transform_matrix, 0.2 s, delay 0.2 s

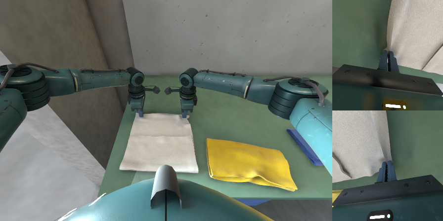R 550 -90 819, 1 0 -100, 100 -1 1, 3. L 556 123 819, 1 0 -100, -100 1 -1, 5. Base. Head 0 45. Camera 111 0 1290, 71 0 -71, 0 -100 0
right matrix: 0.013 1.000 0.010 0.550 1.000 -0.013 -0.003 -0.090 -0.003 0.010 -1.000 0.819; gripper: 0.003
left matrix: -0.009 -1.000 0.007 0.556 -1.000 0.009 0.003 0.123 -0.003 -0.007 -1.000 0.819; gripper: 0.005
base: 0.000 0.000 0.000
head: -0.001 0.787

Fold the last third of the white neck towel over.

right matrix: 0.013 0.999 0.045 0.533 1.000 -0.013 -0.010 -0.090 -0.010 0.045 -0.999 0.847; gripper: 0.006
left matrix: -0.009 -0.999 0.039 0.539 -1.000 0.009 0.005 0.124 -0.006 -0.039 -0.999 0.847; gripper: 0.006
head: -0.001 0.786
